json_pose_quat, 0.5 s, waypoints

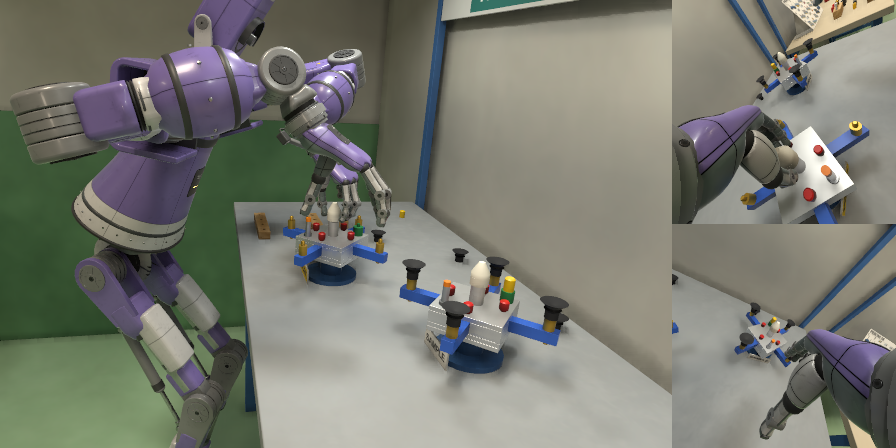R 433 -369 251, 0 0 -100, 100 0 0, 96, tips 15 -12 123, 21 106 124, 4 106 125, -13 107 122. L 383 -48 151, -1 0 -100, -89 45 1, 37, tips 15 -21 124, 24 -73 126, 7 -73 125, -10 -40 66. Base. Camera 502 -1101 468, -10 95 -31, 99 13 6
{"right": {"position": [0.433, -0.369, 0.251], "rotation": [0.000, 0.707, 0.707, 0.001], "gripper": 0.096, "thumb": [0.015, -0.012, 0.123], "index": [0.021, 0.106, 0.124], "middle": [0.004, 0.106, 0.125], "ring": [-0.013, 0.107, 0.122]}, "left": {"position": [0.383, -0.048, 0.151], "rotation": [0.007, 0.524, -0.851, -0.002], "gripper": 0.037, "thumb": [0.015, -0.021, 0.124], "index": [0.024, -0.073, 0.126], "middle": [0.007, -0.073, 0.125], "ring": [-0.010, -0.040, 0.066]}, "base": [0.000, 0.000, 0.000]}

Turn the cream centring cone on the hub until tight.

{"left": {"rotation": [0.002, 0.841, -0.542, 0.000], "gripper": 0.038, "index": [0.024, -0.073, 0.125], "middle": [0.007, -0.072, 0.125], "ring": [-0.010, -0.041, 0.065]}}
